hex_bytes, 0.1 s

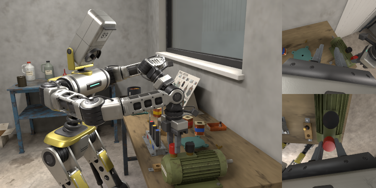R 113 429 851, 0 100 0, 46 0 -89, 35. L 165 282 1037, 70 63 -34, -43 0 -90, 34. Base. Camera 584, -1 24 97, 100 3 0

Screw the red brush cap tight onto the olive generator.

8008008007FE80280C958800800800800800800AFF800800800
